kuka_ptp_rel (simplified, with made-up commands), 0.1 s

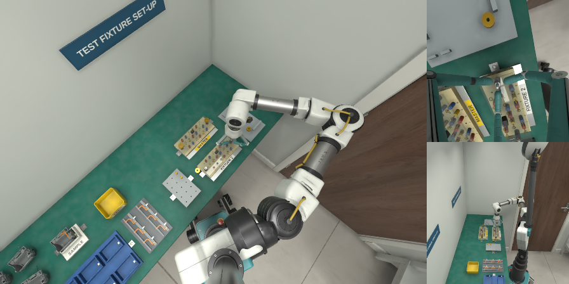R joints 111 68 -107 120 -89 84 76, 430 -256 26, 0 0 -100, -91 42 0, 26, tips 0 -19 167, 17 10 167, -17 10 167. Torso joints 243. Base. Camera 148 -32 940, 33 -15 -93, -42 -91 0

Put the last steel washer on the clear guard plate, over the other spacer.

PTP_REL {A1 1.99, A2 0.02, A3 -0.28, A4 0.14, A5 1.33, A6 0.97, A7 -0.05}
GRIP(20.4)
SET_thumb({thumb_x 0.0, thumb_y 5.4, thumb_z -2.0})
SET_index({index_x -4.4, index_y -2.1, index_z -2.1})
SET_middle({middle_x 3.0, middle_y -1.9, middle_z -2.0})
SET_torso({t1 -1.0})
